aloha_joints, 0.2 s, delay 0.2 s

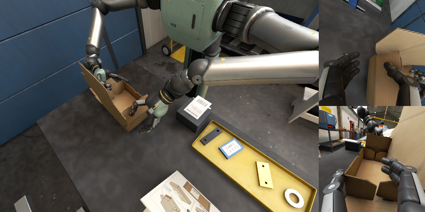R joints 72 62 -106 96 6 53 139, 516 -124 86, 2 100 -8, 97 0 26, 90, tips 0 -77 144, 23 30 147, 0 31 147, -23 52 146. L joints 111 58 -118 129 -35 -27 -112, 577 147 123, 66 -35 -66, -3 -89 45, 58, tips 0 38 145, 23 -37 147, 0 -37 147, -23 -37 147. Torso joints 712. Base. Camera 707 421 632, -38 -42 -82, -69 72 -5
[1.931, 1.011, -2.056, 2.246, -0.616, -0.476, -1.957, 0.46, 0.000, 0.038, 0.145, 0.023, -0.037, 0.147, 0.000, -0.037, 0.147, -0.023, -0.037, 0.147, 1.263, 1.081, -1.845, 1.683, 0.113, 0.923, 2.428, 0.72, 0.000, -0.077, 0.144, 0.023, 0.030, 0.147, 0.000, 0.031, 0.147, -0.023, 0.052, 0.146, 0.712, 0.000, 0.000, 0.000]

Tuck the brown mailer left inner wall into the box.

[1.826, 0.843, -2.036, 2.247, -0.556, -0.714, -1.884, 0.47, 0.000, 0.039, 0.145, 0.023, -0.038, 0.147, 0.000, -0.038, 0.147, -0.023, -0.038, 0.147, 1.245, 1.071, -1.841, 1.666, 0.110, 0.931, 2.465, 0.69, 0.000, -0.074, 0.146, 0.023, 0.031, 0.147, 0.000, 0.031, 0.147, -0.023, 0.040, 0.146, 0.711, 0.000, 0.000, 0.000]
